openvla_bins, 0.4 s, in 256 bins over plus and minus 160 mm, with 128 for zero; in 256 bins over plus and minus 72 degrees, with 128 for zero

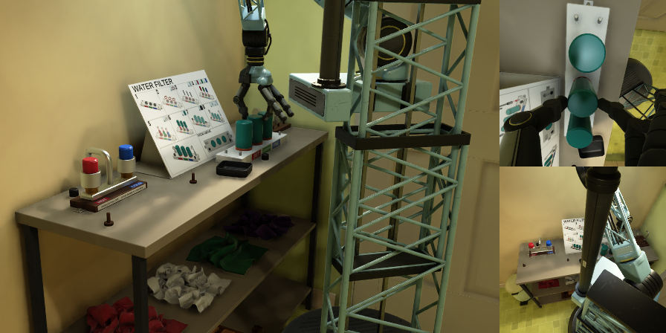R 19 -183 1948, 0 95 30, 91 13 -40, 51, tips 0 -38 175, 30 122 159, 0 36 178, -30 119 162. Camera 1400, 3 -95 -30

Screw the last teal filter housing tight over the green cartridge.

128 128 128 126 194 149 59 128 128 128 128 128 128 128 128 128 128 128 128
